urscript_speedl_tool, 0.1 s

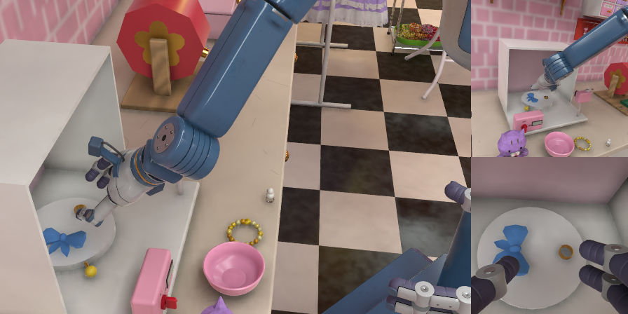R -226 627 658, -69 66 30, 19 -23 95, 49, tips 0 -34 146, 12 32 147, -12 32 147. L 195 409 368, -82 6 57, 56 -8 82, 126, tips 0 75 145, 12 -74 147, -12 -74 147. Camera 1592, 0 64 77, 100 -1 0

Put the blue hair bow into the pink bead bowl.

speedl(in_tool([-0.003, -0.078, 0.133, 0.43, 0.10, -0.40]), a=5) # right
rq_move(156) # right
set_thumb([0.000, 0.000, 0.000]) # right
set_index([0.000, 0.000, 0.000]) # right
set_middle([0.000, 0.000, 0.000]) # right
speedl(in_tool([0.000, 0.000, 0.000, 0.00, 0.00, 0.00]), a=5) # left
rq_move(0) # left
set_thumb([0.000, 0.000, 0.000]) # left
set_index([0.000, 0.000, 0.000]) # left
set_middle([0.000, 0.000, 0.000]) # left
